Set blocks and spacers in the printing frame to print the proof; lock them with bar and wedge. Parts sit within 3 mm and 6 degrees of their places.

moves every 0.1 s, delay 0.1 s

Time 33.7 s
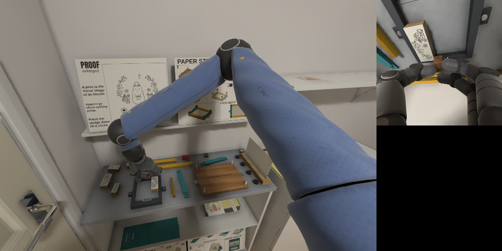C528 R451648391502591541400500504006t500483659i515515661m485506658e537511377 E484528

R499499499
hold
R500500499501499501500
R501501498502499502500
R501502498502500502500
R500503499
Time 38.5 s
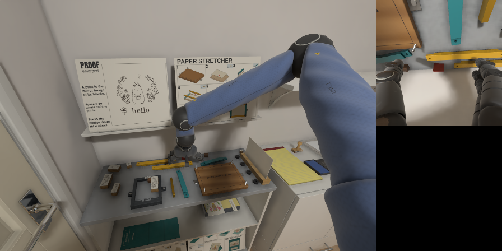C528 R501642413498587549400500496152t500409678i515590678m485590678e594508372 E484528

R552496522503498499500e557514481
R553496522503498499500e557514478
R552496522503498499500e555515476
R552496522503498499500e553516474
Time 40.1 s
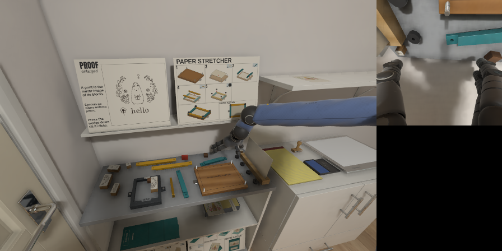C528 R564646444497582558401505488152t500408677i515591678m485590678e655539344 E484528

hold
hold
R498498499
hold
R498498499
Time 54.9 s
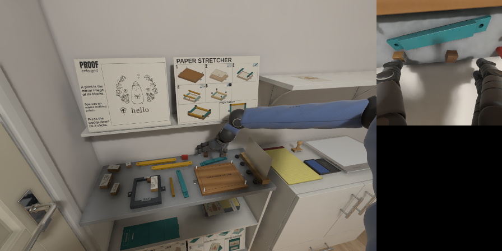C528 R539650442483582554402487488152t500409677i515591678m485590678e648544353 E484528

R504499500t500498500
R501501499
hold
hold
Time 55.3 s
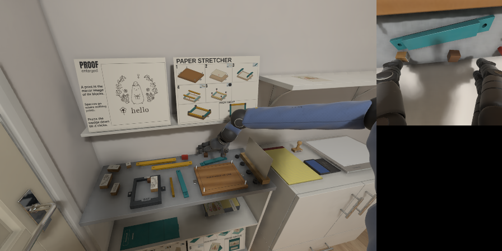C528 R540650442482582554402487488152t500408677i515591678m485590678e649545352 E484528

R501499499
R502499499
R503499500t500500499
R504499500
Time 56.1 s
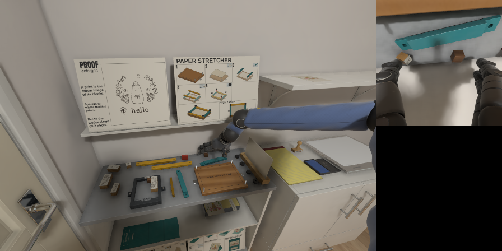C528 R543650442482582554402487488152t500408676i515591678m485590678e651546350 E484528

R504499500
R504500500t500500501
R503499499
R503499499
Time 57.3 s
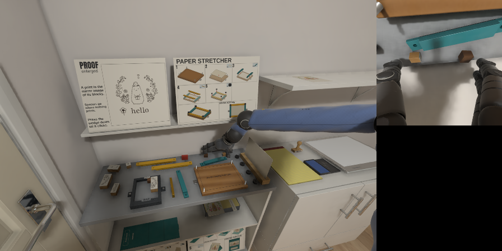C528 R547652443482582554402487488152t500408677i515591678m485590678e654546347 E484528

R503495500
R503491500
R502488499
R501486499
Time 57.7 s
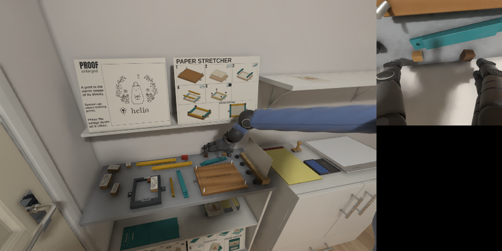C528 R549650443482582554402486488152t500408677i515591678m485590678e655546346 E484528

R500489499
hold
hold
hold
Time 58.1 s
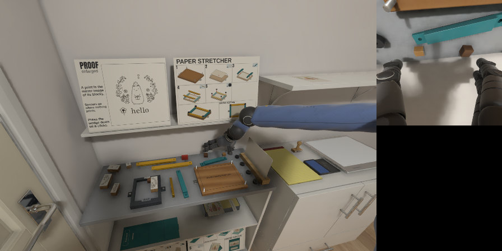C528 R549647443482582554402487488152t500408677i515591678m485590678e656545346 E484528

R495498498
R490498497
R485499496
R482499496
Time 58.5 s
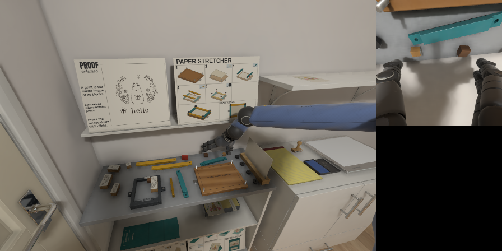C528 R547647443482582554402486488152t500408677i515591678m485590678e654545347 E484528

R483500496
R486502497e491498508
R491503497
R494503498
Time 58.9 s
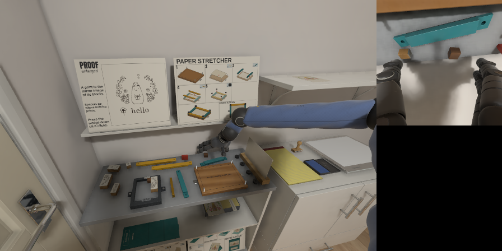C528 R540648442482582554402487488152t500408677i515591678m485590678e650544351 E484528

R497504498
R499503499
hold
hold
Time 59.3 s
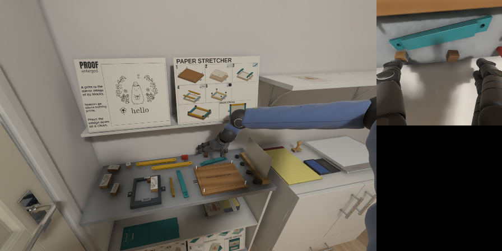C528 R540650442482582554402487488152t500408677i515591678m485590678e649545352 E484528

hold
R499499499
hold
R499499499
R499499499
R499500499
hold
R499500499
R499498499t500501500
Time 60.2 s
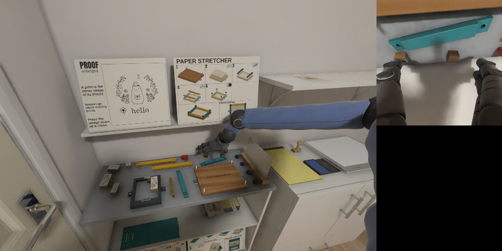C528 R539650442483582554402487488152t500408677i515591678m485590678e649545352 E484528

Rt500501499
hold
hold
hold
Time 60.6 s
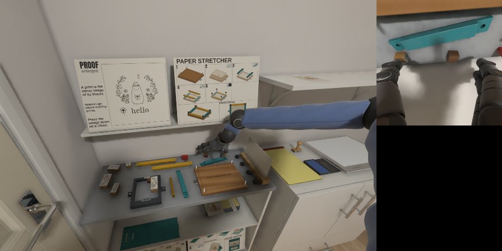C528 R539650442482582554402487488152t500408676i515591678m485590678e649545352 E484528

hold
R500499499
Rt500500501
R502499499
R504498499
R505499500
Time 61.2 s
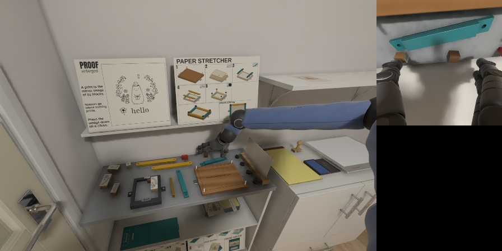C528 R540650442483582554402487488152t500408677i515591678m485590678e649545352 E484528

R505499500t500499500
R505499500
R505500500
R505500500
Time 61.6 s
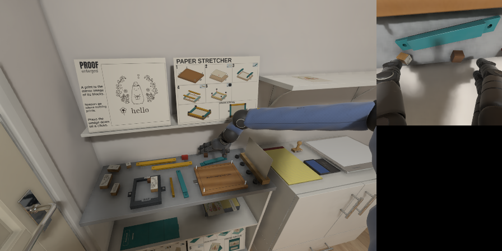C528 R543651442483582554402487488152t500407677i515591678m485590678e651545350 E484528

R505499499t500501500
R504499499
R504500499
R504500500
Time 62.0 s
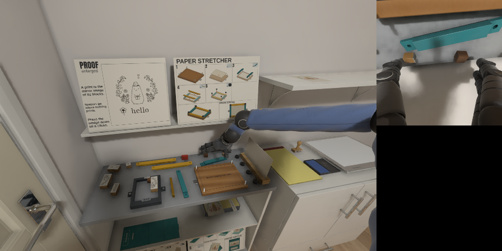C528 R545651443482582554402487488152t500408677i515591678m485590678e652546349 E484528

R504499500
R505498500
R506498500
R506496500
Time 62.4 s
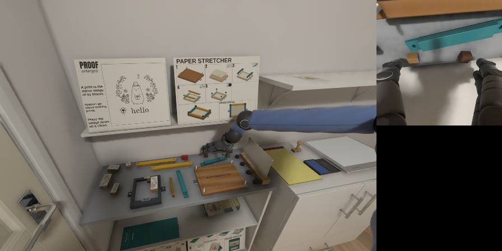C528 R547652443482582554402487488152t500408677i515591678m485590678e654547348 E484528

R505493499
R504488499
R503484499
R501488499
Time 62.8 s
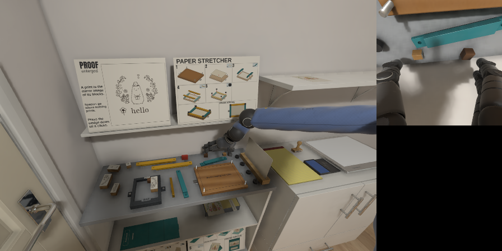C528 R550648443482582554402486488152t500408677i515591678m485590678e656547346 E484528

hold
R499498500
hold
R498498499e499499501
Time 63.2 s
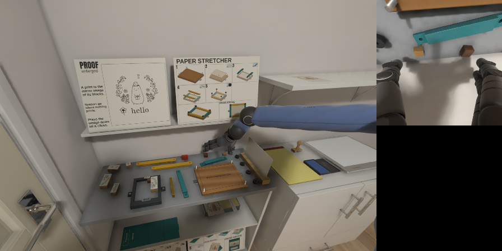C528 R550647443482582554402487488152t500408677i515591678m485590678e656546345 E484528

R495498498e497498503
R490498497e495499505
R486499497e492500508
R483499497e490498509
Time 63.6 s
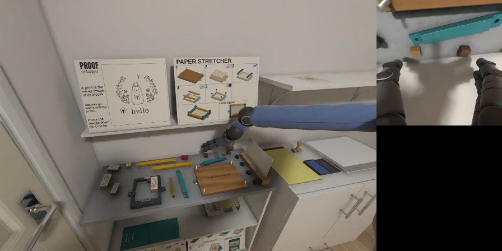C528 R547647443482582554402486488152t500408677i515591678m485590678e655545346 E484528

R483500497
R486501497
R491503497
R495504498
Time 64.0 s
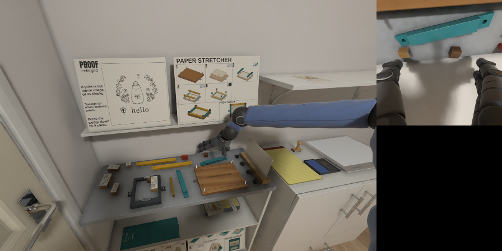C528 R541647442482582554402487488152t500408677i515591678m485590678e650544350 E484528

R497503499
R498502499
hold
hold
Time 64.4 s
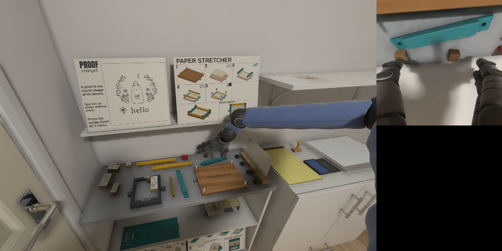C528 R540649442482582554402487488152t500408677i515591678m485590678e649544351 E484528

hold
R500499499
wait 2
R499499499
R499500498
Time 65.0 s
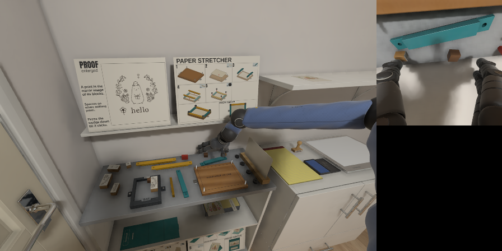C528 R540650442482582554402487488152t500408677i515591678m485590678e649545351 E484528

hold
hold
R500499499
R499500499
R499500499
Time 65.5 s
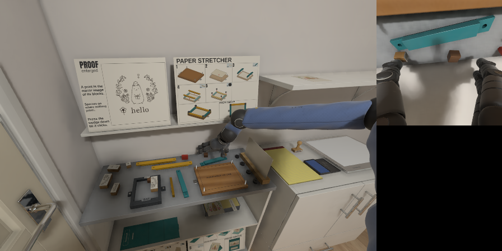C528 R540650442482582554402487488152t500408677i515591678m485590678e649545351 E484528

R499500499
R500498499
hold
hold
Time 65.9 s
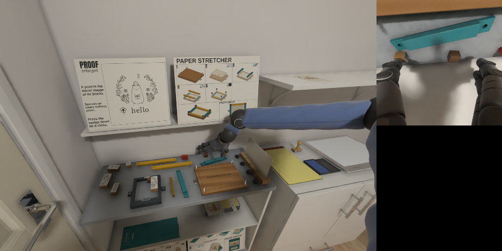C528 R540650442483582554402487488152t500408676i515591678m485590678e649545352 E484528

hold
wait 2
R499499499
R500500499
R502500499
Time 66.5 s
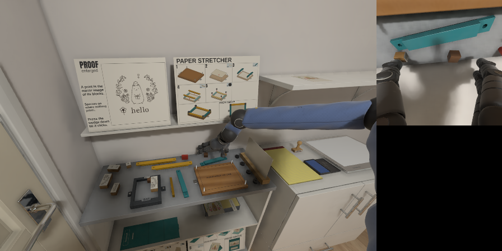C528 R540650442482582554402487488152t500408676i515591678m485590678e649545352 E484528

R504499500
R505499500
R505499500
R504500500t500500501
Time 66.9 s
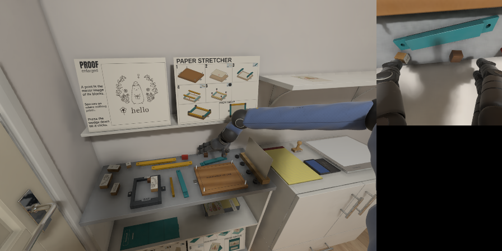C528 R542650442483582554402487488152t500408676i515591678m485590678e650545351 E484528

R504500500
R504500499
R503500499
Rt500502500
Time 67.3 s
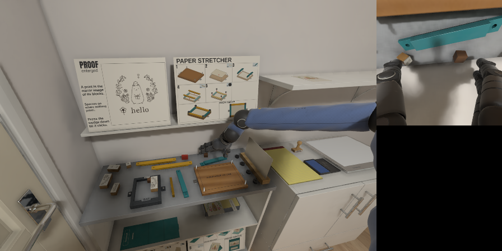C528 R544651443483582554402487488152t500407677i515591678m485590678e652546349 E484528

hold
Rt500500499
hold
R500497498t500503500i500496500m500496500
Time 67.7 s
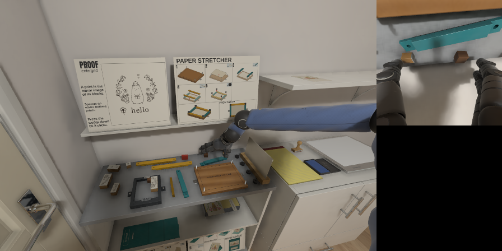C528 R544651443482582554402487488152t500409677i515591678m485590678e652546349 E484528

R500490498t500512500i500488500m500488500
R502484497t500512500
R514484497499502501500t500510499i500490499m500490499
R526489498498505502500t500507499i500490499m500490499e516500484
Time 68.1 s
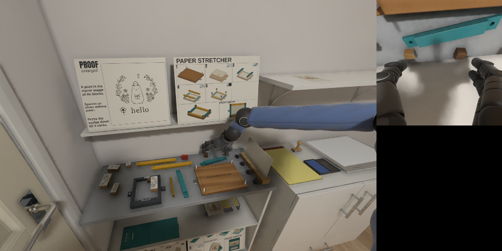C528 R546647442482582554402486488136t500420677i515579679m485579679e653545348 E484528

R533496502498506502500t500506500i500489500m500489500e516503484
R532504505498506502500t500506500i500489500m500488500e513506487
R524508505498505501500t500506500i500488500m500488500
R514507503499503500500t500507500i500489500m500488500
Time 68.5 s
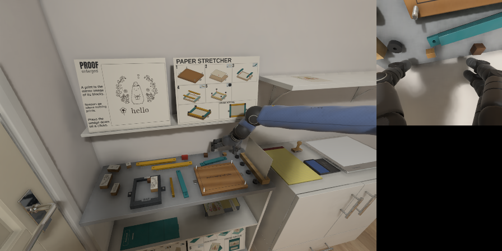C528 R559648444484583553402483497115t500428677i515566678m485565678e660546341 E484528

R505503501500502500500t500508500i500488500m500488500
Rt500508500i500488500m500488500
Rt500509500i500488498m500488496
Rt500509500i500488492m500488491
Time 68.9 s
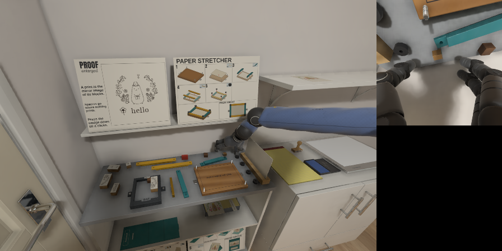C528 R561649444485584553402483500091t500437677i515551678m485550678e661548340 E484528

R500498499t500510500i500488486m500487484
Rt500509500i500488485m500488486
Rt500511494i500489490m500489491
Rt500512489i500490495m500490497
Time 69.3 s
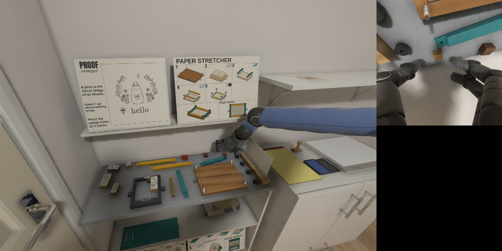C528 R562649444485584553402483500062t500449677i515534663m485533662e661548340 E484528

Rt500512485i500492498m500494499
R499500500t500512487m500496499
R498505502500499500500t500510492m500498500
R497509504t500507497i500499500m500499500
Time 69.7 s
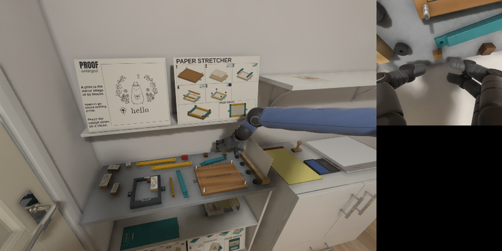C528 R561650445485584553402483500038t500466660i515526660m485526660e661548340 E484528

R497512506501498500500t500505499
R497512505t500494504i500499500m500499500
R499510503t500503500i500500501m500500501
R499506501500500500500i500500501m500500501
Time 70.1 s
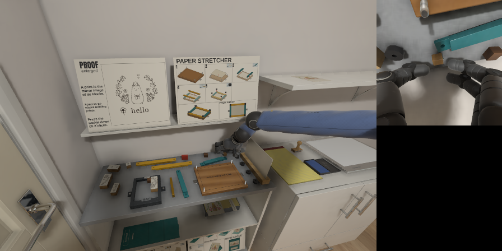C528 R561655447484583553402483498035t500468660i515525660m485525660e659550342 E484528

R499505500i500501500m500501500
Ri500500499m500500499
R499500499
hold
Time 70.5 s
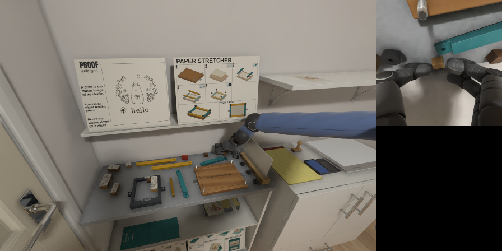C528 R560658448484584553402483498030t500473658i515525660m485525660e659551343 E484528

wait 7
R500499502t500504500i500496500m500495500
R500499504
Rt500504500i500496500
R499498500t500503500i500496500m500495500
